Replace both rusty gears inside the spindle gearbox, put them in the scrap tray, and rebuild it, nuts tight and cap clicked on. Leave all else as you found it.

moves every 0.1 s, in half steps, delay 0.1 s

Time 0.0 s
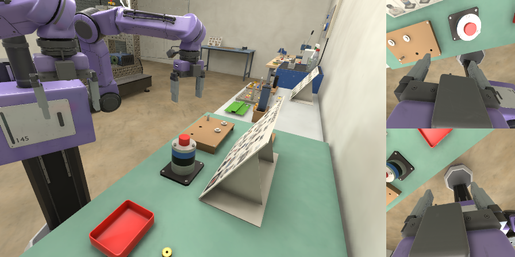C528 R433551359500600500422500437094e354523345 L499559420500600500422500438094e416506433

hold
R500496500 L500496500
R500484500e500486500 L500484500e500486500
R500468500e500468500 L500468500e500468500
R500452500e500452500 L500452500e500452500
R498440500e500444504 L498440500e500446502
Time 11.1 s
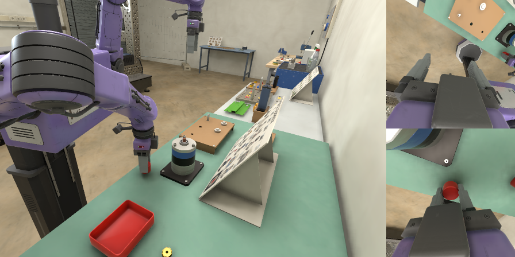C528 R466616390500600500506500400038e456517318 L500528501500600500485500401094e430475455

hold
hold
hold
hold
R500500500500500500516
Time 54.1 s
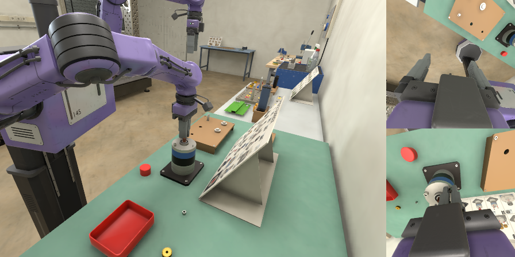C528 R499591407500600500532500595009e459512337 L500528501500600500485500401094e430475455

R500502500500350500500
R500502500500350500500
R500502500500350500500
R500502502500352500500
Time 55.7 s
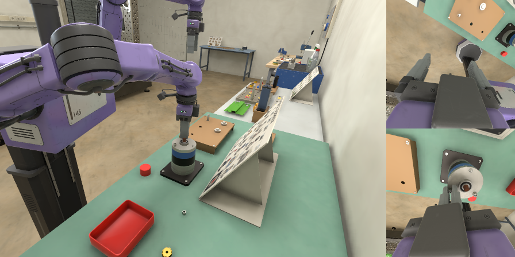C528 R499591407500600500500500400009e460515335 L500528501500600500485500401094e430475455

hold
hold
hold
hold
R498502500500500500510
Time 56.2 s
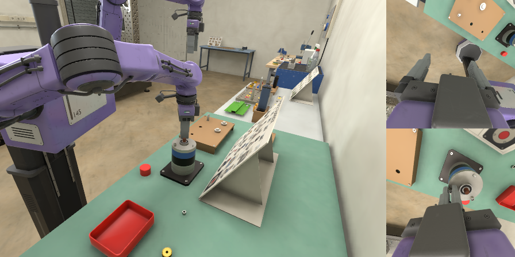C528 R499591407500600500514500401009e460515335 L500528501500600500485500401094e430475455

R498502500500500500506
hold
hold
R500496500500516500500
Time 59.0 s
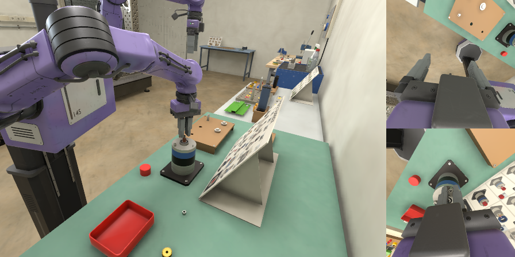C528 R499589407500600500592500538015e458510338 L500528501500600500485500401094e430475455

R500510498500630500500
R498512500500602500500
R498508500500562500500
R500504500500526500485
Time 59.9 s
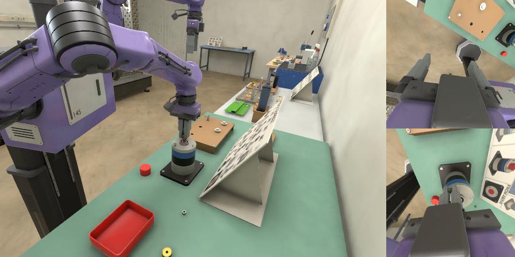C528 R499591407500600500593500463009e457508339 L500528501500600500485500401094e430475455

R500500500500386500500
R500500500500362500500
R500500500500354500500
R500500500500352500500e502506496
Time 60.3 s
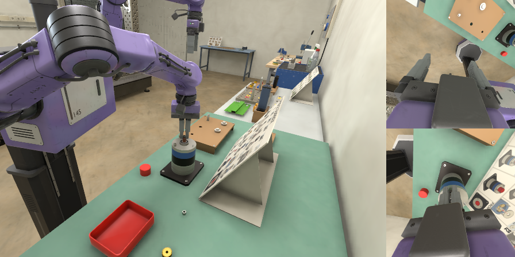C528 R499591407500600500599500516009e458510338 L500528501500600500485500401094e430475455

R500500500500352500500
R500500500500354500500
R500500500500354500500
R500500500500352500500
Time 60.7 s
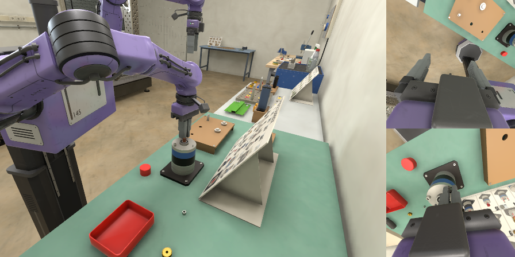C528 R499591407500600500551500586009e458511338 L500528501500600500485500401094e430475455

R500500500500352500500
R500500500500352500500
R500500500500354500500
R500500500500352500500e502502498
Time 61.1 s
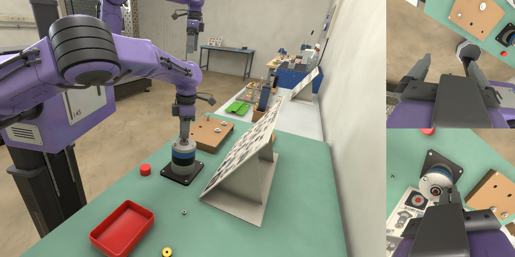C528 R499591407500600500467500594009e459513337 L500528501500600500485500401094e430475455

R500500500500352500500
R500500500500352500500
R500500500500352500500
R500500500500354500500
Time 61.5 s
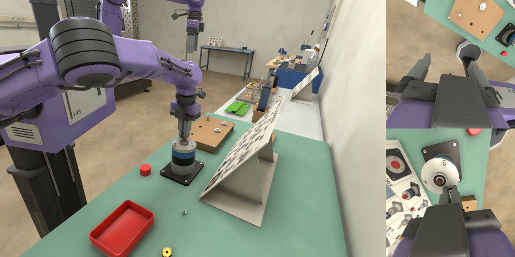C528 R499591407500600500411500545009e459513336 L500528501500600500485500401094e430475455

R500500502500354500500
R500500502500354500500
R500500500500352500500
R500500500500352500500
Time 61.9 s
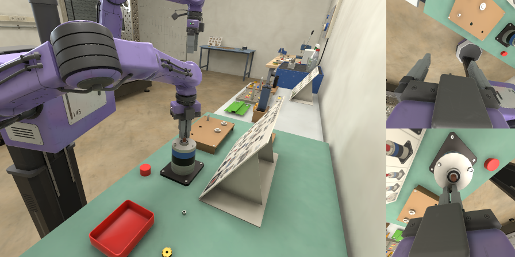C528 R499591407500600500413500451009e460514336 L500528501500600500485500401094e430475455

R498500500500352500500
R498500500500352500500e500498502
R498500500500378500500
R498500500498424500500
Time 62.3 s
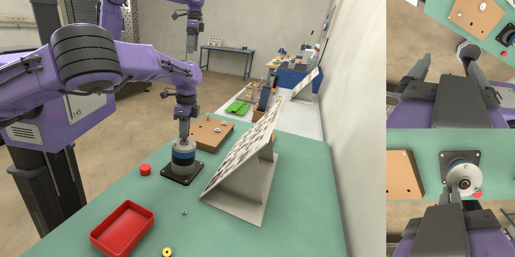C528 R499591407501600501481501402009e460515335 L500528501500600500485500401094e430475455

hold
hold
hold
hold
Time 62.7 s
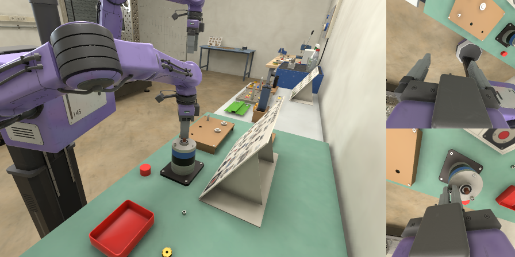C528 R499591407501600500515500401009e460515335 L500528501500600500485500401094e430475455

R498500500500500502510
R498500500500500502506
R500500500
hold
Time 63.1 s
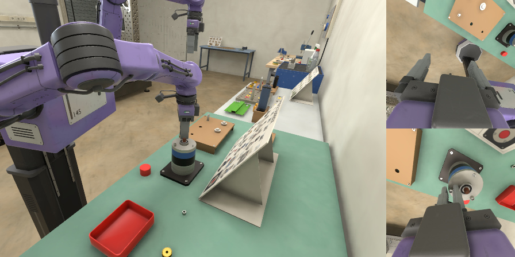C528 R498591407500600500515500401015e460515335 L500528501500600500485500401094e430475455

R502500500500506500500
R500494500500532500500
R500488500500564500500
R500488500500598500500
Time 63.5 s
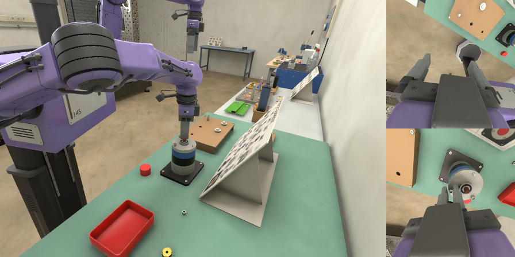C528 R499591407500600500510500400015e460515336 L500528501500600500485500401094e430475455

R500494500500622500500
R500498500500634500500
R500500500500640500500
R500500500500642500500e496492502
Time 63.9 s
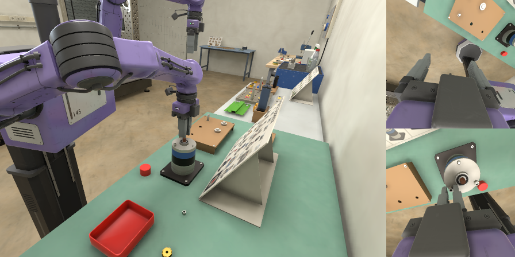C528 R499589407500600500439500421015e460514336 L500528501500600500485500401094e430475455

R498500500500642500500
R498500500500642500500
R500500500500640500500
R500500500500642500500
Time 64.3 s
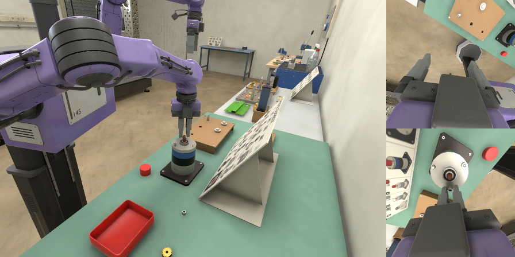C528 R499589407500600500400500492015e459513336 L500528501500600500485500401094e430475455

R500500500500642500500
R500498500500642500500
R500498500500642500500e494488506
R500498500500642500500
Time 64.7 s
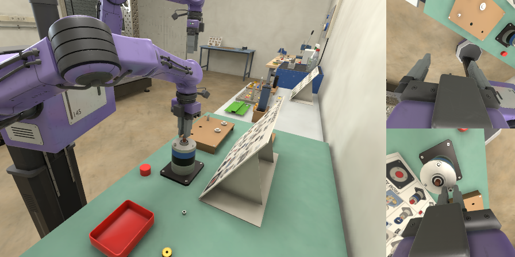C528 R499589407500600500428500569015e459513336 L500528501500600500485500401094e430475455

R500500500500640500500
R498500500500640500500
R500500500500640500500
R500500500500642500500
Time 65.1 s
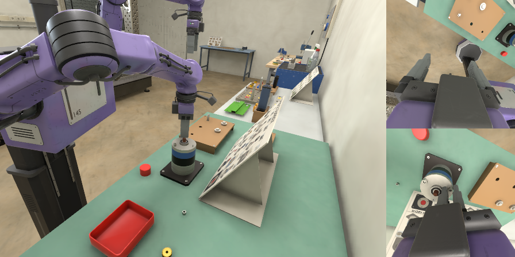C528 R499589407500600501503499600015e458511337 L500528501500600500485500401094e430475455

R500500500500642500500
R500500500500642500500
R500500500500642502500
R500500498500642502500e494486510
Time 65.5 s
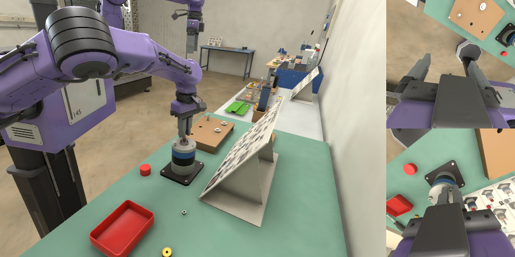C528 R499589407500600500576499565015e458510338 L500528501500600500485500401094e430475455

R500500498500640500500
R498506500500634500500
R498510500500620500500
R500510500500582500500
